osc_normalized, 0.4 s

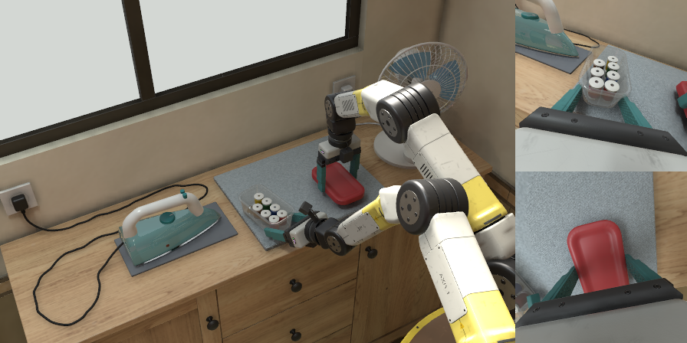R 524 -623 53, 0 0 -100, -71 -71 0, 97. L 637 -423 38, 74 -46 -50, -53 -85 -1, 76. Camera 292 741 1266, 25 -72 -65, -95 -30 -4

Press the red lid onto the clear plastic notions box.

[0.152, 0.166, 0.361, -0.044, -0.051, 0.093, -0.58, 0.000, 0.000, 0.000, 0.000, 0.000, 0.000, -0.21]
